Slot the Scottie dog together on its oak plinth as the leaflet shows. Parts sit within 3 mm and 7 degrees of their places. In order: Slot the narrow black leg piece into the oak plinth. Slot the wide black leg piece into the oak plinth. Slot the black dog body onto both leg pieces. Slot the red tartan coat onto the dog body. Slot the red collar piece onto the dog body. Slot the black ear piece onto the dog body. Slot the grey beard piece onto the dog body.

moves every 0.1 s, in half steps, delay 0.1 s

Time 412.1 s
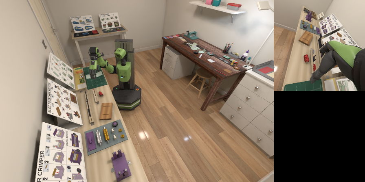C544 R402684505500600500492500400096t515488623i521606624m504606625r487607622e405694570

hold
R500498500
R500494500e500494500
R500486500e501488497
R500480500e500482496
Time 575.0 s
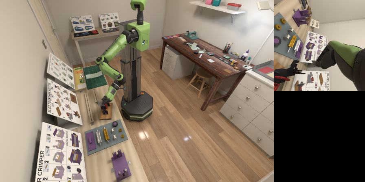C544 R437679408424564484506482402000t515539624i517551626m506545563r490543556e424646496

R500534500e502538499
R502548499e500548500
R502550499e500548500
R502550499e500548500
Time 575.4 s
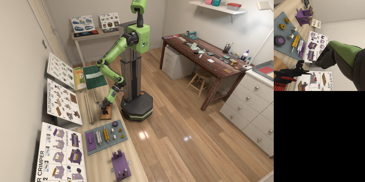C544 R437687408425564484506483402000t515539624i517551626m506545563r490543556e424652496

R500538500e501542497
R500520500e501526497
hold
hold
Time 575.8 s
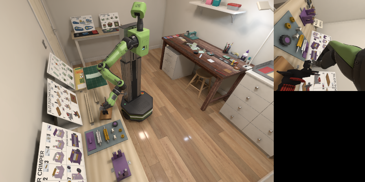C544 R437694408424564484506483402000t516539624i517551626m506545563r490543556e424661496

hold
R501500502
hold
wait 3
R500508500503496501500
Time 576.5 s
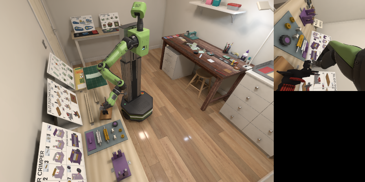C544 R437694408424564484506482402000t516539624i517551626m506545563r490543556e424661496

R501516502503492503500
R501518502
R500514500502496499500
R500516500501498497500
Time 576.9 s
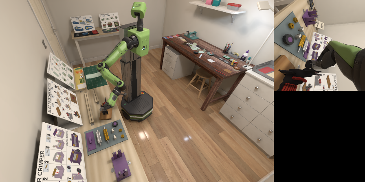C544 R437696408424563482510484402000t515539624i517551626m506545563r490543556e423661497

R500518500501500497500
R500518500503500497500
R502518499
R500516500501498497500
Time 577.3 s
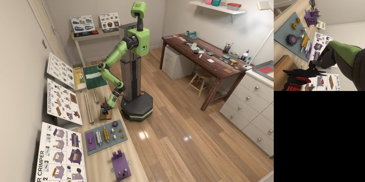C544 R437700408426565483510486402000t515539624i517551626m506545563r490543556e423663497

R500514500
R501510502501500497500
R503508501
R500506500
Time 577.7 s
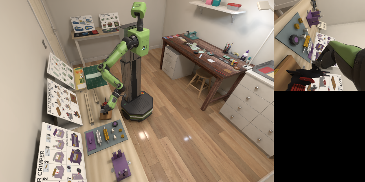C544 R437703408427566483510486402000t516539624i517551626m506545563r490543556e424664498

R500506500
hold
R500502500500500500500
hold
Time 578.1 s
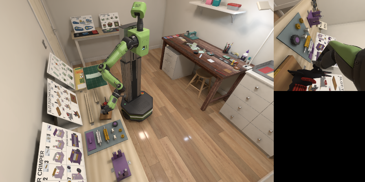C544 R437704408427566483510486401000t516539624i517551626m506545563r490543556e424665498

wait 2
R502502499
R502504499503498501500
R500508500
R500508500502500499500
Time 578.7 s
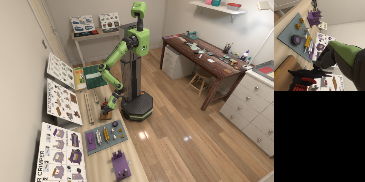C544 R437704408427566483511487401000t516539624i517551626m506545563r490543556e424665498

hold
hold
hold
Rt501506498i500496499
Rt501500500i500501500
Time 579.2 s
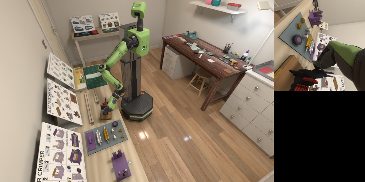C544 R437706408427567484511488401000t515539624i517552626m506545563r490543556e425666498

Rt500498500i500501500
Rt500497500i499503500
Rt500497499i499508501
Rt501495499i499511500m500499503r500499502
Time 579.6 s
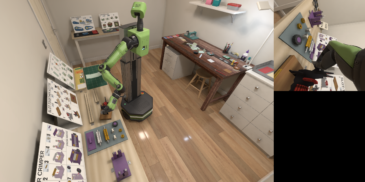C544 R437706408427567484511488401000t515535625i517551625m506545563r490543556e425666498

Rt500496500i498512500m500499506r500499505
Rt500499500i499506499m500499504r500499506
Ri500502500m500498504r500499506
Rt500502500i500499500m500498504r500499505
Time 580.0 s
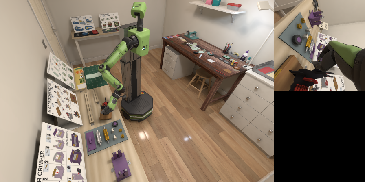C544 R437706408427567484511488401006t515531624i515562626m506544568r490541561e425666498

Rm500499504r500499504
hold
Rm500501502
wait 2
R508494504m500501501
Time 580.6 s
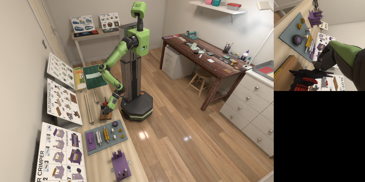C544 R437706408427567484511488401004t515533624i515561626m506542573r490540566e425666498

R516486505
R525478506
R527474506
R525478504
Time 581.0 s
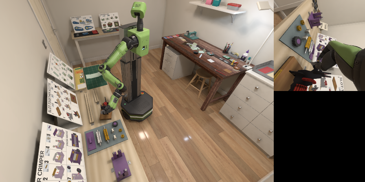C544 R440703409427567484511488401004t515533624i515561626m506543574r490540566e425666498

R516484503500500500500
R510492503
R503496501
hold
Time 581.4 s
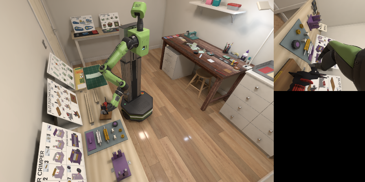C544 R444700410428567484511488401004t515533624i515561626m506544574r490540566e427667497

hold
R506488506501498504500t500492500i500508500
R512474517505498509500t500483500i500517500
R520458527509498514500t500478500i500522500
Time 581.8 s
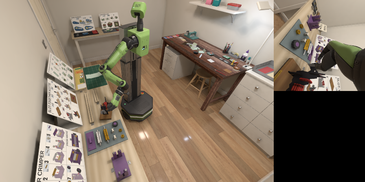C544 R444698411426566484512489401010t515529624i515564626m506544574r490540566e427666497

R522448535512498517500
R522444541513496519500
R519448542513496519500
R512458536509498514500
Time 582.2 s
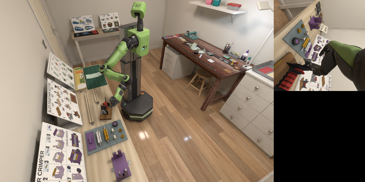C544 R449687418419557487515499401039t515510624i515583626m506544574r490540566e428666495

R508472525507500508500
R504486511
hold
R498500501
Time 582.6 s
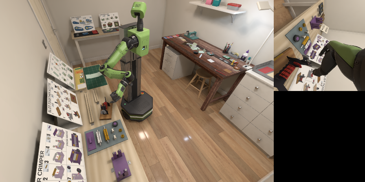C544 R450682423416553489516503401039t515509624i515584626m506544574r490540566e428665494

hold
hold
hold
hold
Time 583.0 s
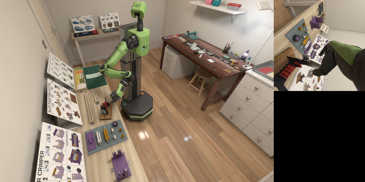C544 R450682423416553489515503401039t515509624i515584626m506544574r490540566e428665494

hold
hold
hold
hold
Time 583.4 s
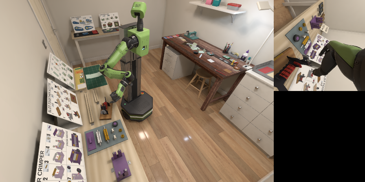C544 R450682423416553489515503401039t515509624i515584626m506544574r490540566e428665494

done
